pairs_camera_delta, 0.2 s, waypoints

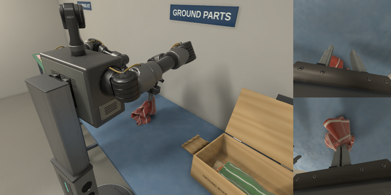R 22 11 1262, -13 80 58, 77 45 -45, 2. L -174 -13 1403, 1 87 49, 62 -39 68, 46. Base. Camera 803, -1 -87 -49

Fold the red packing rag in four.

R: position x=+9 y=+20 z=-2 rotation rx=+1.8 ry=-0.9 rz=+1.5 grip=-2 | L: position x=+16 y=+7 z=-9 rotation rx=+0.0 ry=+0.1 rz=-0.1 | base forward=+0 left=+0 turn_left=+0.0
